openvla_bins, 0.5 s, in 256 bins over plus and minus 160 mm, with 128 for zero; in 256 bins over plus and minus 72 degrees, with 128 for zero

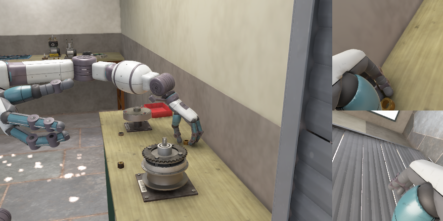R -210 -10 656, 99 -13 3, 11 66 -75, 119, tips 21 -14 152, 30 130 154, 6 130 155. L 82 123 1364, 0 96 29, -91 -12 39, 31, tips 22 -32 153, 30 -83 154, 5 -84 154. Base. Camera 541, -1 -96 -30

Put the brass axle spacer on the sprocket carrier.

128 128 128 128 128 128 255 128 128 128 128 128 128 128 128 128 128 128 128 128 128 128 10 128 124 128 127 132 127 129 131 128 128 128 128
